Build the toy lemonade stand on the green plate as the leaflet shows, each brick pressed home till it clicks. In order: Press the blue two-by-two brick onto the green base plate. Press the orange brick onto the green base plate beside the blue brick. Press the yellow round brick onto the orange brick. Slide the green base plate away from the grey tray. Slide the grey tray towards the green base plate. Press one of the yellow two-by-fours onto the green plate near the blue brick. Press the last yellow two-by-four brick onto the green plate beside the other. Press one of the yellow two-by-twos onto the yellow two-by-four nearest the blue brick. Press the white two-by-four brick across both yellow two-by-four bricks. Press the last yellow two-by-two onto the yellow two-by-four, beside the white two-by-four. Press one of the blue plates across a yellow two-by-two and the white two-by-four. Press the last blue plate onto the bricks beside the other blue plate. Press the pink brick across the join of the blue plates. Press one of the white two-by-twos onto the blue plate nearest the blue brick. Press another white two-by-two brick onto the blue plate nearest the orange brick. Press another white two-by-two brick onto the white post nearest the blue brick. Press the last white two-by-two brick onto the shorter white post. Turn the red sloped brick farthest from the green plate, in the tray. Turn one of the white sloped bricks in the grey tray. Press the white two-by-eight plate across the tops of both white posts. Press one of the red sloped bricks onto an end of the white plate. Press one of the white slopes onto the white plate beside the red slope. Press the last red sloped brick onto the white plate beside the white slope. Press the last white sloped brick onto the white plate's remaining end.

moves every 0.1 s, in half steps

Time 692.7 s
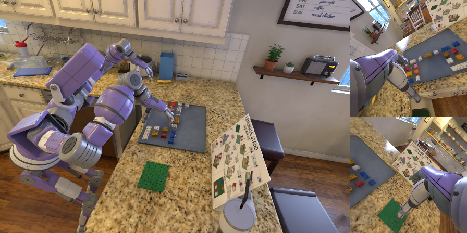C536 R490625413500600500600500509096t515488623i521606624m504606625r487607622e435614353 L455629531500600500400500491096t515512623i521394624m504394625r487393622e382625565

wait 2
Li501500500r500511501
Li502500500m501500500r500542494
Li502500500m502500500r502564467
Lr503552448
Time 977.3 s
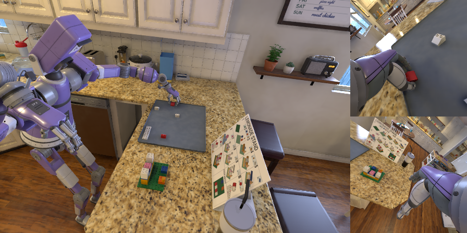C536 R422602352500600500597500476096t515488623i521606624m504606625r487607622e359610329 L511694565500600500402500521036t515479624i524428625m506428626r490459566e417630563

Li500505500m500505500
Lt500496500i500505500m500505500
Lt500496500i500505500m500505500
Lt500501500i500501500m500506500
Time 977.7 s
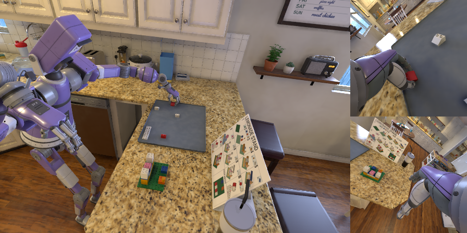C536 R422602352500600500597500476096t515488623i521606624m504606625r487607622e359610329 L511694565500600500402500521029t515476625i524432626m506432626r490459566e417630563

Lt501492498i499503499m500504498
Lt502476493i498510497m500509496r500500498
Lt504463486i498517495m500514493r500500497
Lt504462484i498519493m499517492
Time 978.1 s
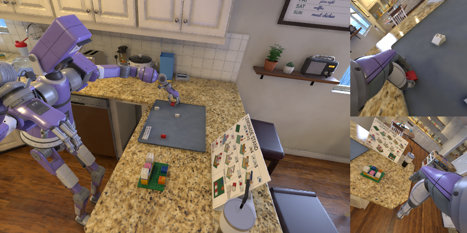C536 R422602352500600500597500476096t515488623i521606624m504606625r487607622e359610329 L511694565500600500402500521026t516474624i524433625m506433625r490459563e417630563

Lt504462484i498520493m499519492r500500497
Lr500500497
hold
Li497520493r500500497
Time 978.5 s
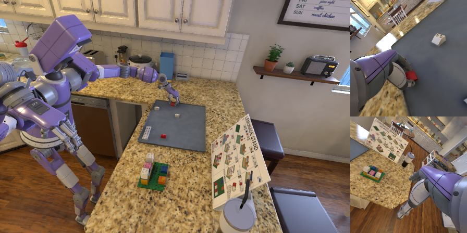C536 R422602352500600500597500476096t515488623i521606624m504606625r487607622e359610329 L511694565500600500402500521025t516474624i524434625m506434625r490459560e417630563

hold
hold
L500492500r500499498
L500478500
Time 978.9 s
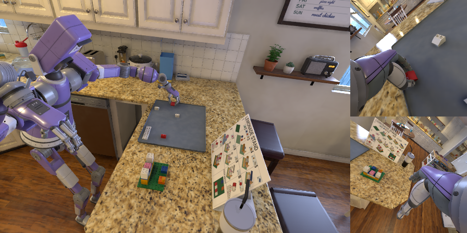C536 R423602352500600500597500476096t515488623i521606624m504606625r487607622e359610329 L511692565500600500402500521025t516474624i524433625m506434625r490459557e417630563

L499466499500502500500
L499460499500510500500t503463484r500499499
L500462497500520500500
L499472493500528500500
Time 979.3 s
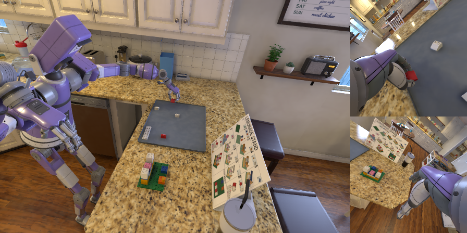C536 R422602352500600500597500476096t515488623i521606624m504606625r487607622e359610329 L511685564500600500405500532025t515474624i524434625m506434625r490458556e417628564

L500480489500532500500
L497488486500534500500
L496496482499536501500
L497506483499534501500
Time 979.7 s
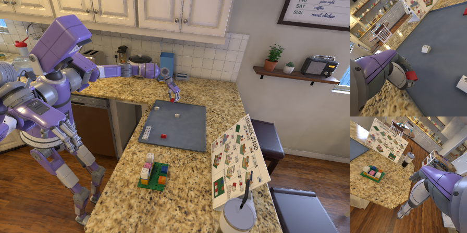C536 R422602352500600500597500476096t515488623i521606624m504606625r487607622e359610329 L510682561500600500415500552025t515474624i524434625m506434625r490458556e420628561

L499514484500534500500
L499520490500534500500
L499526493500526500500
L499538493500514500500
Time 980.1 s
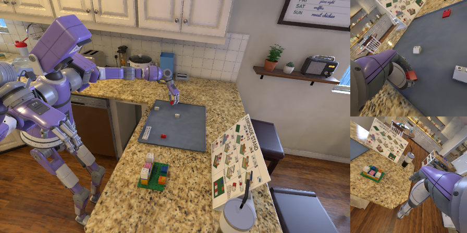C536 R423602352500600500597500476096t515488623i521606624m504606625r487607622e359610329 L510688559500600500430500572025t515474624i524434625m506434625r490458556e427631554

L499540496
L500532497
L500520500
hold
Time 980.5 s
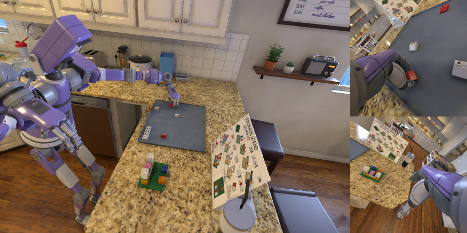C536 R422602352500600500597500476096t515488623i521606624m504606625r487607622e359610329 L510694558500600500431500572025t515474624i524434625m506434625r490458556e429633551

L500502500
hold
hold
Lt502480494i499510497m500510496
Lt500501500i500501500m500501500
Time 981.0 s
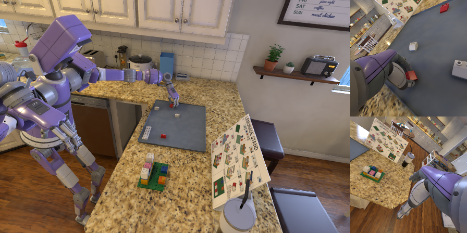C536 R422602352500600500597500476096t515488623i521606624m504606625r487607622e359610329 L510694558500600500431500572026t515474624i524433625m506433625r490458556e429634551

Li500499500m500499500
Lt500501500i500498500m500498500
Lt500500499i500497500m500498500
Lt500501500i500497500m500497500
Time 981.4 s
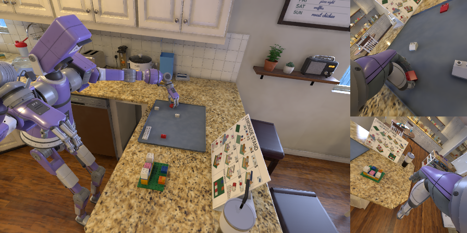C536 R422602352500600500597500476096t515488623i521606624m504606625r487607622e359610329 L510694558500600500431500572031t515477624i524431625m506431626r490458556e429634551

Lt500507500i500493500m500493500r500501504
Lt500506500i500495500m500494500r500502506
Lt500503500m500497500r500502506
Lr500501505
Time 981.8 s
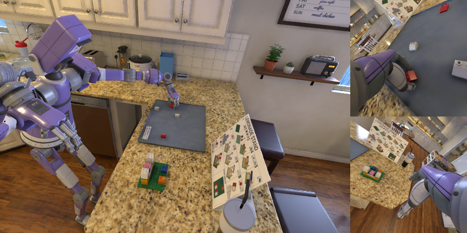C536 R422602352500600500597500476096t515488623i521606624m504606625r487607622e359610329 L510694558500600500431500572042t515482624i524425625m506425626r490460562e429634551

Lr500500504
hold
L500498500
L500494500r500500501
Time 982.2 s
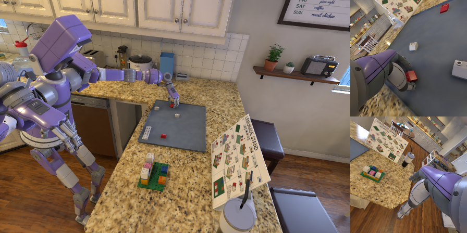C536 R422602352500600500597500476096t515488623i521606624m504606625r487607622e359610329 L510693558500600500431500572041t515481624i524425625m506425626r490460566e429633551

L500488500
L500478500
L501468496
L501460490500498500500
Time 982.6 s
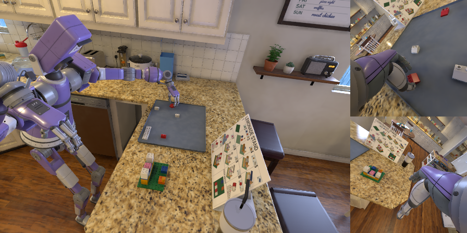C536 R422602352500600500597500476096t515488623i521606624m504606625r487607622e359610329 L510688558500600500430500572041t515481624i524425625m506425626r490460566e428632553

L504462482500490500500e476482530
L506468472500476500500
L507478462500468500500
L510486456500466500500
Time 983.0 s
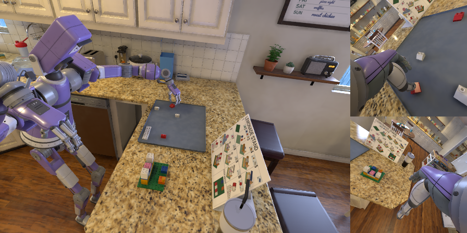C536 R422602352500600500597500476096t515488623i521606624m504606625r487607622e359610329 L512682551500600501418499558041t515481624i524425625m506425626r490460566e422629560

L511494455499466501500
L511496455499466499500
L511496452499466499500
L510496453500468500500
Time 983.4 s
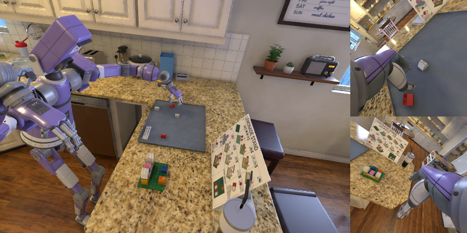C536 R422602352500600500597500476096t515488623i521606624m504606625r487607622e359610329 L514681541500600500406500535041t515481624i524425625m506425626r490460566e419627562

L510496453500466500500
L510496453499466499500
L510496456499468499500
L510496462500472500500
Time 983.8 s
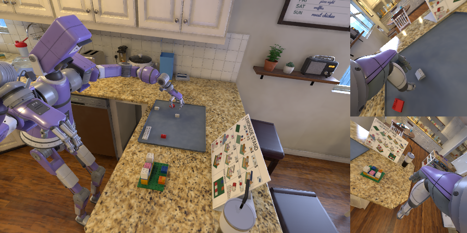C536 R422602352500600500597500476096t515488623i521606624m504606625r487607622e359610329 L516680532500600500401500514041t515481624i524425625m506425626r490460566e421628560

L507498473500480500500
hold
L500500497500498500500
hold
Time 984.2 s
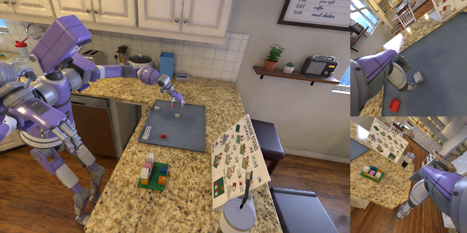C536 R422602352500600500597500476096t515488623i521606624m504606625r487607622e359610329 L517680528500600500400500505041t515481624i524425625m506425626r490460566e423628559

hold
L510518496t500499500i500501500
L518536490499500501500e520508480
L518548490
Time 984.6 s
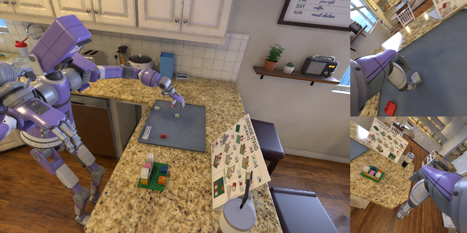C536 R422602352500600500597500476096t515488623i521606624m504606625r487607622e359610329 L519685527499600500400499505040t515481624i524426625m506425626r490460566e425629556

L511550494
L503550497
L500534500
L500518500
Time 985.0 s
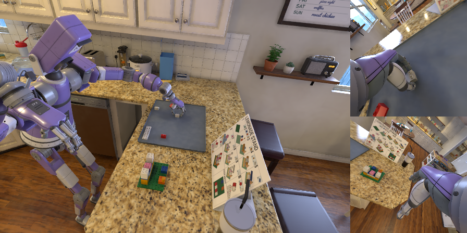C536 R422602352500600500597500476096t515488623i521606624m504606625r487607622e359610329 L520694526499600499400500505040t515481624i524426625m506425626r490460566e427633554

hold
hold
Lt500498500i500503500m500504500
Lt500496500i500505500m500506500
Lt500496500i500505500
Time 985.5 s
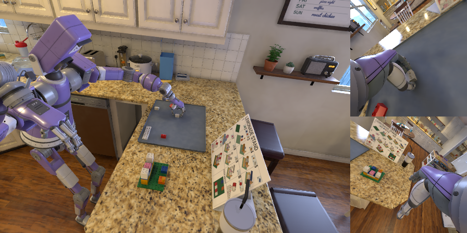C536 R422602352500600500597500476096t515488623i521606624m504606625r487607622e359610329 L520694526500600500400500505035t515479624i524429625m506429626r490460566e427633554

Lt500496500i500505500m500506500
Lt500496500i500505500m500506500
Lt500501500i500505500m500506499
Lt500494499i499503499m500504498
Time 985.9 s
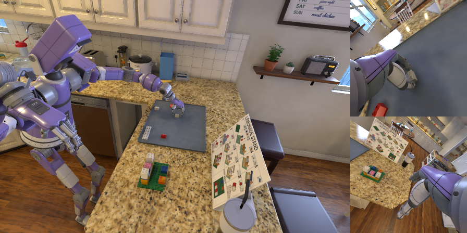C536 R422602352500600500597500476096t515488623i521606624m504606625r487607622e359610329 L520694526500600500400500505029t515478624i524434626m506434626r490460566e427633554

Lt502478494i499509497m500509496r500500498
Lt504463487i498514495m499514493r500500497
Lt504461484i498517494m499517492
Lt504461484i497519493m499519491r500500497
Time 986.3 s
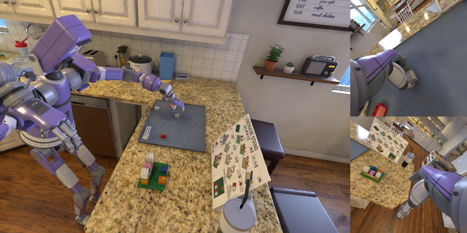C536 R422602352500600500597500476096t515488623i521606624m504606625r487607622e359610329 L520694526500600500400500505025t515475624i524434625m506435625r490460564e427633554

Lt504462484r500500497
hold
Lr500500497
hold
hold
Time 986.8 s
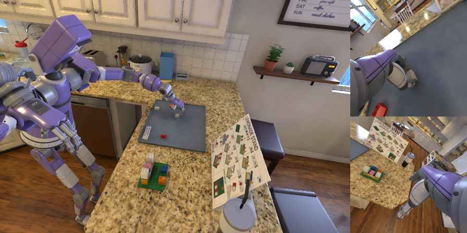C536 R422602352500600500597500476096t515488623i521606624m504606625r487607622e359610329 L520694526500600500400500505025t515475624i523434625m507435625r490460559e427633554

L500498500m498519492r500499498
L500484500
L500468500
L500462500500492500500r500499498
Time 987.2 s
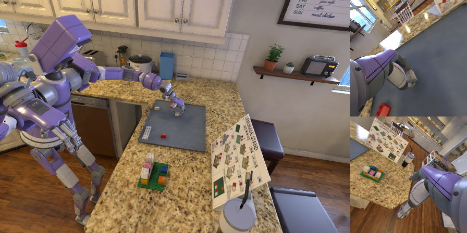C536 R422602352500600500597500476096t515488623i521606624m504606625r487607622e359610329 L520690526500600500400500505025t515475624i523434625m506435625r490459557e426632554

L500466500500482500500
L501474499500472500500
L503482500501464501500
L501486499501464501500
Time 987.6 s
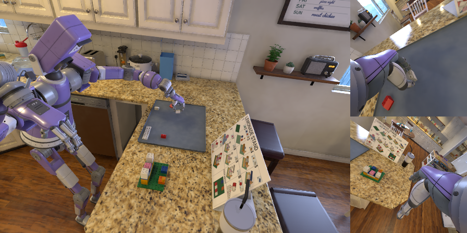C536 R422602352500600500597500476096t515488623i521606624m504606625r487607622e359610329 L520684526499600500402499482025t515475624i523434625m506435625r490458556e427630554

L501488499500464500500
L501492499500462500500
L501498499500462500500
L501506499501464501500
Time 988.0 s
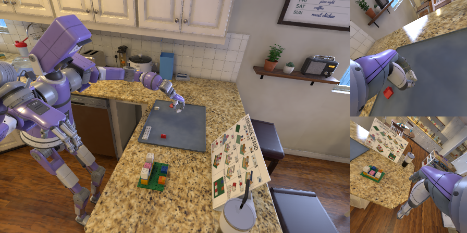C536 R422602352500600500597500476096t515488623i521606624m504606625r487607622e359610329 L520683526500600499411499454025t515475624i523434625m506435625r490458556e430631550

L501510499503464500500e521502476
L501512499503464500500
L501516499500464500500t503462484r500499500
L500528500500476500500
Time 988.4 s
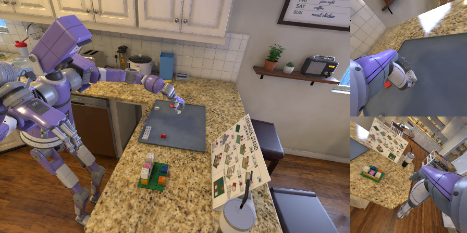C536 R422602352500600500597500476096t515488623i521606624m504606625r487607622e359610329 L521686526500600500426499433025t515475624i523434625m506435625r490457556e435632545

L500540500500490500500
L500538500
L499528501
L499516499
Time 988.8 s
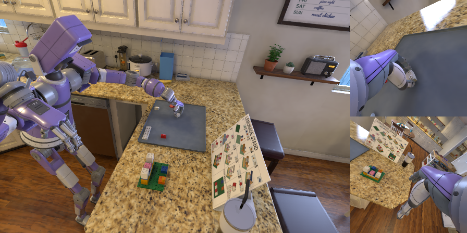C536 R422602352500600500597500476096t515488623i521606624m504606625r487607622e359610329 L521694526500600500428499431025t515475624i523434625m506435625r490457556e435636543

hold
L500500500
hold
Lt502471490i499514496m500514494
Lt500490498i500505499m500505499
Lt500501500i500499500m500499500
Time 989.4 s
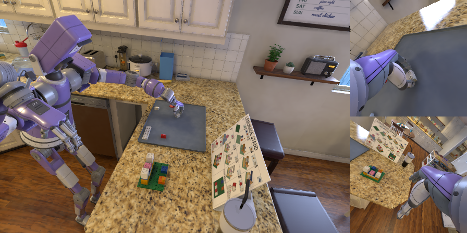C536 R422602352500600500597500476096t515488623i521606624m504606625r487607622e359610329 L521694526500600500427500431026t515475624i523434625m506434625r490457556e435636543

Lt500501500i499499500
Lt500501500i499498500m500498500
Lt500501500i500498500m500498500
Lt500505500i500494500m500494500r500501502
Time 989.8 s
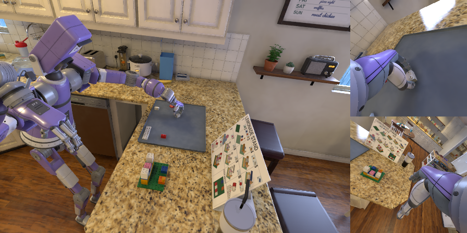C536 R422602352500600500597500476096t515488623i521606624m504606625r487607622e359610329 L521694526500600500427500431031t515478624i523432625m506432626r490457556e435636543

Lt500506500i501493500m500493500r500501505
Lt500504500i501495500r500503506
Lt500501500r500502506
Lm500500499r500501505
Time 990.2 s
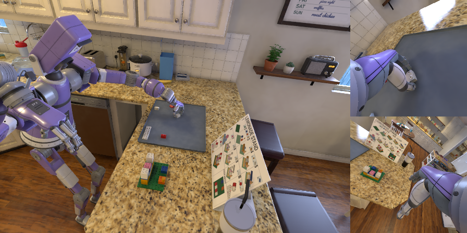C536 R422602352500600500597500476096t515488623i521606624m504606625r487607622e359610329 L521694526500600500427500431042t514483624i524425625m506425626r490460562e435636543

Lt501499500r500500504
hold
L500496500
L500492500
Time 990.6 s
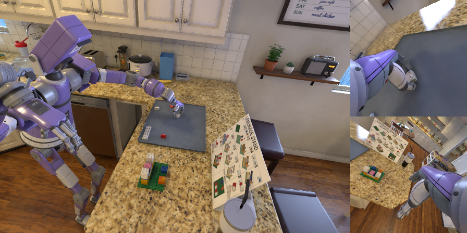C536 R422602352500600500597500476096t515488623i521606624m504606625r487607622e359610329 L521694526500600500427500431041t515482624i524425625m506426625r490460566e435636543

L500482500
L500472500
L496464496
L487462487501502501500
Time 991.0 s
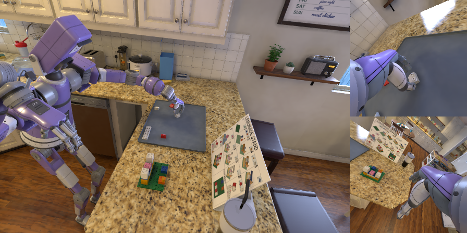C536 R422602352500600500597500476096t515488623i521606624m504606625r487607622e359610329 L520688526500600500427500431041t515482624i524425625m506426625r490460566e435634544

L470462470500512500500
L453470456500522500500e479484533
L439484445500528500500e475486534
Re507502501 L432492435500532500500
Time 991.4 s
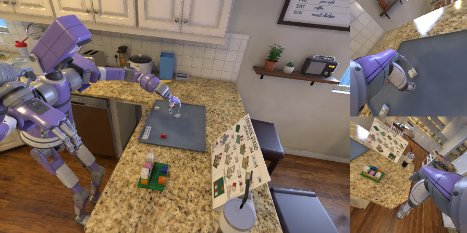C536 R422602352500600500597500476096t515488623i521606624m504606625r487607622e359610329 L513681519500600500420501440041t515482624i524425625m506426625r490460566e431631550

L426500432500534503500
L426500432500534503500
L428496431499534501500
L428498431499534501500
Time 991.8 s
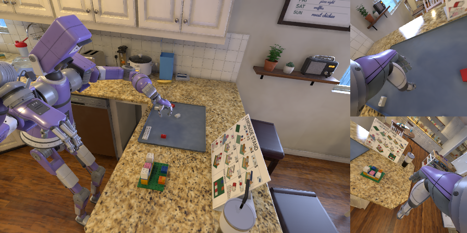C536 R422602352500600500597500476096t515488623i521606624m504606625r487607622e360611329 L495680502501600501406501465041t515482624i524425625m506426625r490460566e427631555

L426498430499536501500
L428498434499534501500e497496503
L432498435499532501500
L436498439500530500500
